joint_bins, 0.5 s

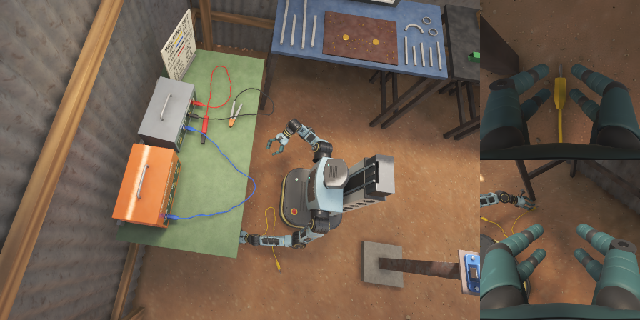R joints 10 39 25 144 86 -97 84, 386 -205 551, 51 61 -60, 77 -64 0, 40, tips 19 -28 131, 19 28 131, -19 28 131, -19 -28 131. L joints 4 19 -4 64 38 -26 66, 536 339 64, 68 -7 -73, -11 -99 0, 27, tips 19 21 131, 19 -21 131, -19 -21 131, -19 21 131. Torso joints 134. Base. Camera 588 432 2204, 0 -31 -95, -99 -14 5

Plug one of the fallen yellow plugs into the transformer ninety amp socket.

128 128 128 128 128 128 128 91 128 128 128 128 128 128 128 128 128 128 128 128 134 129 121 113 142 136 116 61 128 128 128 128 128 128 128 128 128 128 128 128 128 128 128 128
